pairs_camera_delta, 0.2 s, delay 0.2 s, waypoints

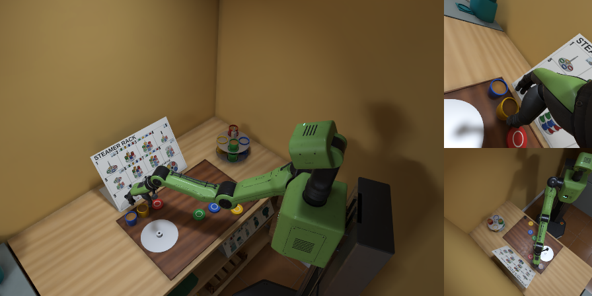R -363 249 1415, -4 73 69, -98 -16 11, 63, tips 15 8 125, 24 86 125, 7 86 126, -10 40 66. Base. Camera 1259, 4 -73 -69

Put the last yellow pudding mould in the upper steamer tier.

position x=+0 y=+7 z=+7 rotation rx=-0.2 ry=+0.0 rz=+0.1 grip=+1 thumb thumb_x=+0 thumb_y=+0 thumb_z=+0 index index_x=+0 index_y=+0 index_z=+0 middle middle_x=+0 middle_y=+0 middle_z=+0 ring ring_x=+0 ring_y=+0 ring_z=-1 | base forward=+0 left=+0 turn_left=+0.0
